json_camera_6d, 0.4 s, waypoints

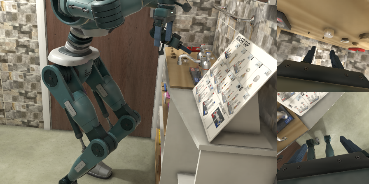R 94 -198 1103, -7 92 38, -41 32 -85, 110. L 264 -227 1573, 81 40 42, -27 -39 88, 48. Base. Camera 1204, 7 -92 -38
{"right": {"position": [0.094, -0.198, 1.103], "rotation": [0.907, 0.219, -0.359, -0.415, 0.324, -0.850], "gripper": 0.110}, "left": {"position": [0.264, -0.227, 1.573], "rotation": [-0.520, 0.829, 0.205, -0.268, -0.387, 0.882], "gripper": 0.048}, "base": [0.000, 0.000, 0.000]}

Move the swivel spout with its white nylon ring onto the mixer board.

{"right": {"position": [0.094, -0.198, 1.103], "rotation": [0.907, 0.219, -0.359, -0.415, 0.324, -0.850], "gripper": 0.110}, "left": {"position": [0.267, -0.247, 1.556], "rotation": [-0.541, 0.838, 0.070, -0.464, -0.366, 0.807], "gripper": 0.051}, "base": [0.000, 0.000, 0.000]}
